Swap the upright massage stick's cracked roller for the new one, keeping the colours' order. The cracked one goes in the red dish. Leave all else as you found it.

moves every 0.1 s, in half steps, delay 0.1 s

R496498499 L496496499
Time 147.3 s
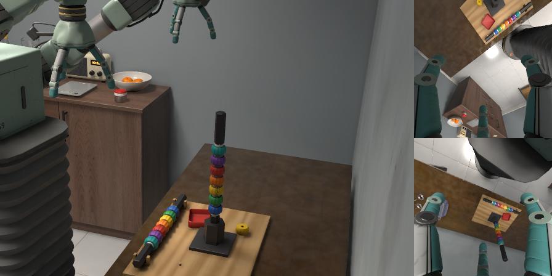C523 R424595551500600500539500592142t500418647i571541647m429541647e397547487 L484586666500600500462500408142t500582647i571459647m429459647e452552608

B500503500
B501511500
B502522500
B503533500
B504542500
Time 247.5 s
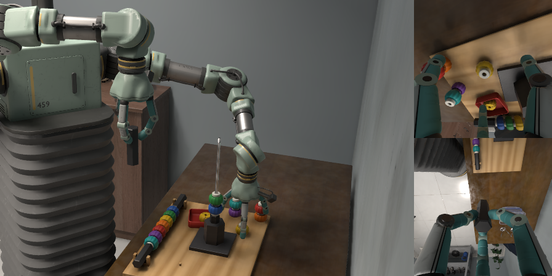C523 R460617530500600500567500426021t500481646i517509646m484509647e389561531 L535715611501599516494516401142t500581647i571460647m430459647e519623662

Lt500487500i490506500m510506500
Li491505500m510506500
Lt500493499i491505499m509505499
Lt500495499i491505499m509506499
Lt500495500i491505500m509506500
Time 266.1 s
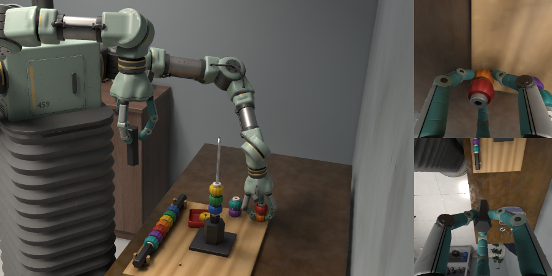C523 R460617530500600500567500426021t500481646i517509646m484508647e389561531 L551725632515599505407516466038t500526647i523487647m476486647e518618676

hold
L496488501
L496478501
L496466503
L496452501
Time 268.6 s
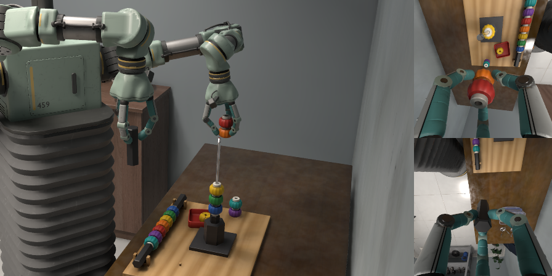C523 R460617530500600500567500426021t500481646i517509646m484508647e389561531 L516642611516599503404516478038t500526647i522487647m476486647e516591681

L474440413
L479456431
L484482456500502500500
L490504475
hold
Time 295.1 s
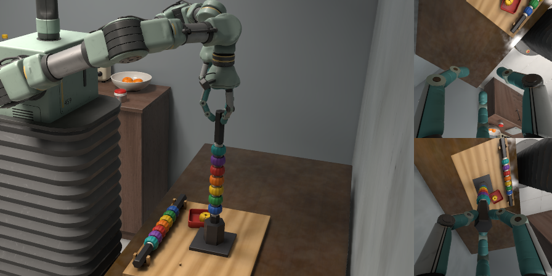C523 R512628594500600500464500593020t500482646i516509646m485509647e452569555 L509630680510599511434515427058t500537647i532481647m468481647e476584737

R496500499502652500500
R496500499502652500500
R496500499500654502500
R496500499500646502500t499510495i488494494m511492494
R496500499500604500500t500503498i496498498m504497498
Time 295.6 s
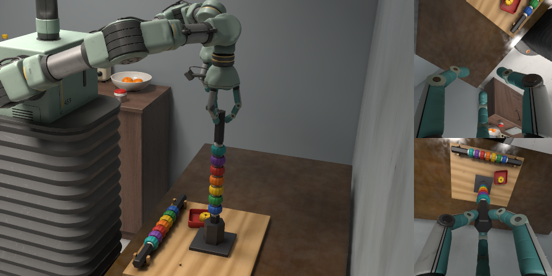C523 R512628594501600500567499574020t500482646i517509646m485509647e452569555 L509630680510599511434515427058t500537647i532481647m468481647e476584737

R498500498500556500500t500499500i501500500m499500500
Rt500498500i502501500m498501500
Rt500497500i502502500m497501500
R496498499t500496500i503502500m496502500
Rt500494500i505504500m493504500
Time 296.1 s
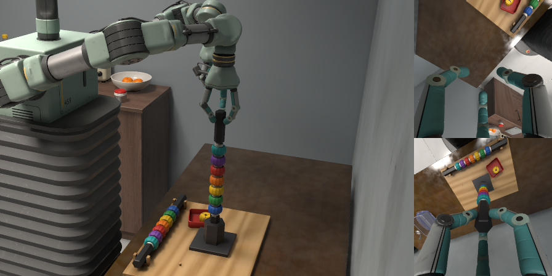C523 R512628594500600500593500537026t500480646i519510646m483510647e452570555 L509630680510599511434515427058t500537647i532481647m468481647e476584737

Rm495503500
Ri502502501
hold
hold
hold
R496498499500452500500
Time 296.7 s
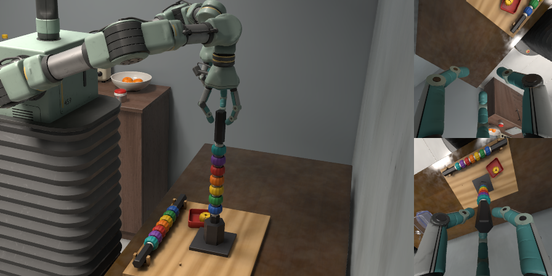C523 R512628594500600500593500537038t500474646i523514647m477513647e452570555 L509630680510599511434515427058t500537647i532481647m468481647e476584737

R496498499500404500500
R496498499500366498500
R496498499500354498500
R495498497500352500500
R496498499500350500500
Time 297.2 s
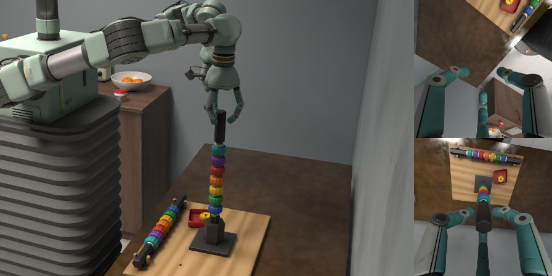C523 R512628595501600500553500585037t500474646i523514647m477513647e452569555 L509630680510599511434515427058t500537647i532481647m468481647e476584737

R496498499500350500500
R498498500500350500500
R498496500500350500500
R498496500500350498500
R496496499500350498500
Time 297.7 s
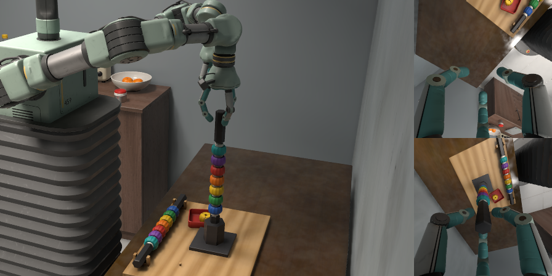C523 R512628595500600500459500591037t500474646i523514647m477513647e452569556 L509630680510599511434515427058t500537647i532481647m468481647e476584737

R496498499500350498500
R496498499498350498500
R496498499498350498500
R496498499500350500500
R496498499500350500500
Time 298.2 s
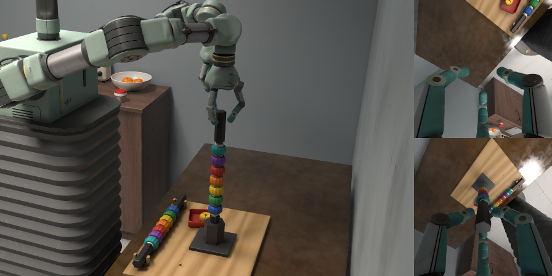C523 R512628595501600500400501495037t500474646i523514647m477513647e452568556 L509630680510599511434515427058t500537647i532481647m468481647e476584737

R496498499500350500500
R496498499500348500500
R496496499500348500500
R496496499500350500500
R496498499500350498500
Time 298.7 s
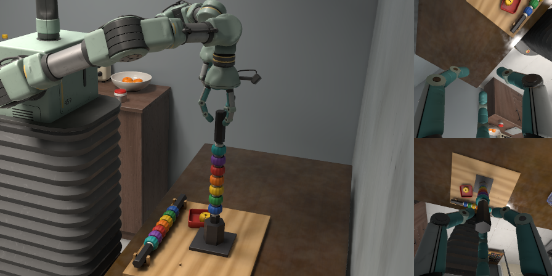C523 R512628595500600500458500409037t500474646i523514647m477513647e452568556 L509630680510599511434515427058t500537647i532481647m468481647e476584737

R496498499500350498500t500503501i496498500m504498500
R496498499500350498500t500504501i495497500m505497500
R496498499500358500500t500504500
R498498498500398500500t500506500i495497500m505497500
R498498498500442500500t500506500i495497500m505497500
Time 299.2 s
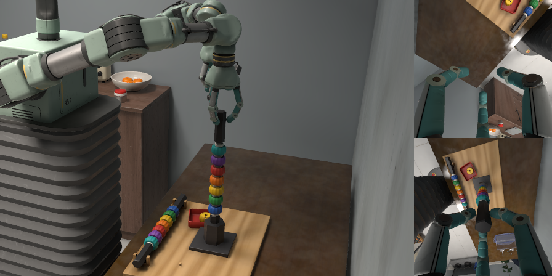C523 R512628595501600500560500420029t500477647i519511647m481511647e452568556 L509630680510599511434515427058t500537647i532481647m468481647e476584737

Rt500505500i495497500m505497500
R496498499500504500500t500502499i498499499m502499499
R496498499500550500500t500506497i492495496m508495496
R496498499500596500500t500511495i486491492m515492492
R496498499500630500500t500514493i483490490m517490490
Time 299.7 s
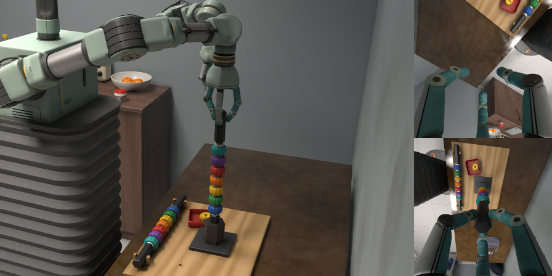C523 R512628595500600500573500432023t500481647i517510647m483510647e452568557 L509630680510599511434515427058t500537647i532481647m468481647e476584737

R496498499500644500500
R496498499500650500500
R496496499500650500500
R496496499502650500500
R496496499502650500500
